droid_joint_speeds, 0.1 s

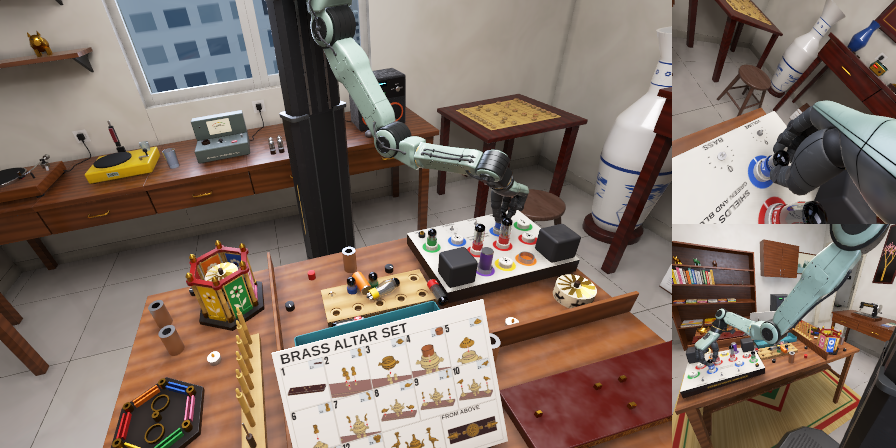R joints -9 30 66 38 -89 -79, 634 232 125, 0 2 -100, -1 100 2, 17, tips 20 37 149, 32 75 151, 8 72 150, -13 52 67. Torso joints 718. Base. Camera 1174 -711 818, -71 42 -56, 56 82 -10

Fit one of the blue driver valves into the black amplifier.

[0.00, -0.01, 0.01, 0.00, -0.01, 0.00, 0.99, 0.010, 0.040, -0.020, -0.002, -0.010, -0.010, -0.009, -0.020, -0.010, 0.000, 0.000, 0.000, -0.001, 0.000, 0.000, 0.00]
